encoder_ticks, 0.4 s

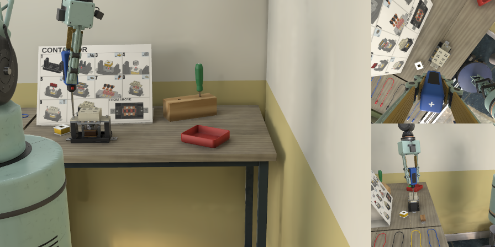R joints 57 34 110 14 43 -132, 446 -547 225, 9 16 -98, -90 43 -1, 41. Torso joints 167. Base. Camera -1022 542 637, 63 -71 -31, -75 -66 -2
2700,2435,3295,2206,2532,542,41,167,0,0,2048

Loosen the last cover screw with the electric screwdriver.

2699,2434,3296,2204,2530,545,25,166,0,0,2048
